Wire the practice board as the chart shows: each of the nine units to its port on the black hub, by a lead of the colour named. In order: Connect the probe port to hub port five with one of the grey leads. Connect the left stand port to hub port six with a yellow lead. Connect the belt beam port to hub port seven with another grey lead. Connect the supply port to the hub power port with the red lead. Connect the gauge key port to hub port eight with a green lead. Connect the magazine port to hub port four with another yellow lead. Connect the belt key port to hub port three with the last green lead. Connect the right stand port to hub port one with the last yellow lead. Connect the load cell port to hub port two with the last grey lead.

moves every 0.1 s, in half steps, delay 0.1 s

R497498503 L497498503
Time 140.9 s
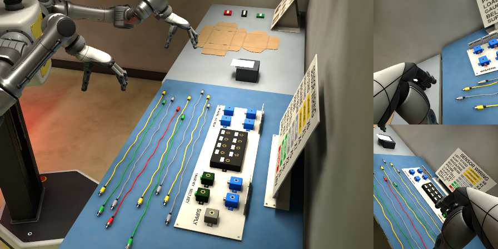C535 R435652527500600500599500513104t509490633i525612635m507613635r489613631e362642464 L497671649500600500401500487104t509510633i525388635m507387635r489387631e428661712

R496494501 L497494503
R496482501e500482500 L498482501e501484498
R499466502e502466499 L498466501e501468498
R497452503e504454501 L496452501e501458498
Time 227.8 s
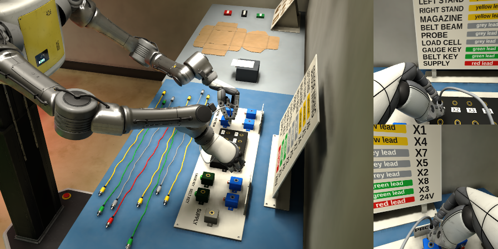C535 R542703487539586532564500423000t517539634i518562636m507548568r489546560e430632455 L543703557507585448400503492001t516461635i518438637m507451568r489453560e455678646

Rt503505498i500495498m500500501r500500501 Lt502491498i501509497m500501502r500501502
Rt502505498m500500502r500499502 Lm500501503r500501503
Rt502505498m500500503r500499503
Rt502505499 Lm500500502
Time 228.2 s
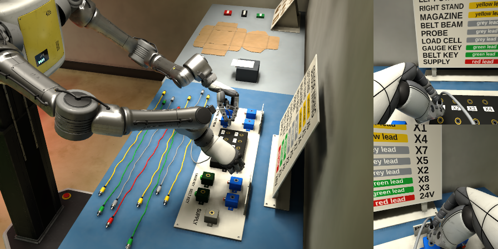C535 R542704487539586532564499423001t517538634i517563636m507548569r489546561e430633456 L543704557507585448400503492001t516462635i518438636m507452570r489454562e455678646

Rt502505499
R496498501t503506499m500500501 L498498501
R496506499499500498500t503506499 L498506501501500504500
R498514499499500496500t503506499 L498514501504500507500
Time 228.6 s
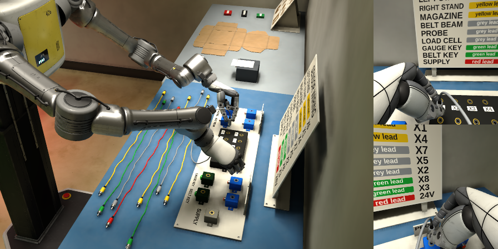C535 R542704487539586532564499423001t516538634i517563636m507548571r489545563e430633456 L543704557507585448400503492001t516462636i517437636m507452571r489454563e455678646

R498520499501500496500t503506499r500500501 L498518501506500509500
R496520499501500496500t503505498 L498520501504500507500
R496518499t503505498 L498518501
R496514501t503505498 L498516501
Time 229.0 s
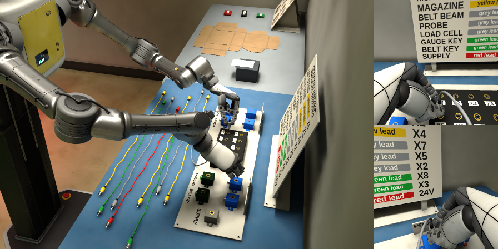C535 R542708487541585532564498423001t517538635i517563636m507548572r489545564e429636456 L543708557502587451400498492001t516462636i517437636m507452572r489454563e456677645

R496512501t503505499 L499512502
R496510501t503505499 L497510503
R499508502t503505499 L496508501
R499506502t503506499 L498508501
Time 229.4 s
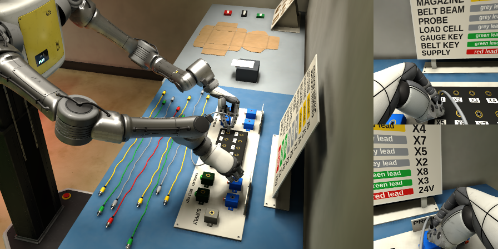C535 R542711487542585532564497423001t517538634i517563636m507548572r489545564e429638457 L543711557502587451400498492001t516462636i517437636m507452572r489454563e455679644

Rt503505499 Lt503490497i501510497
Rt503506498i501493498r500500499 Lt503488496i501512496m500500499
Rt503508498i501492498m500500499 Lt503487496i501513496m500500498r500500499
R498502501t503509497i501491497m500500498r500500498 Lt503486496i502514496r500499498
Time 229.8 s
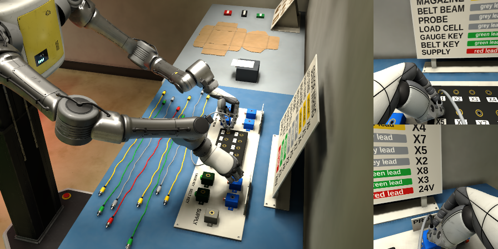C535 R542712487542585532564497423001t517539634i517563636m507548572r489545564e429638458 L543712557502587451400498492000t517461635i517437636m507452571r489454563e455679644

Rt503510497i501490497m500500497r500501497 Li502515495m500500498
Rt503510497i502488496 Lt503485495r500499498
Rt503511497 L498504501502500501500m500499498
Rt503511497m500500499
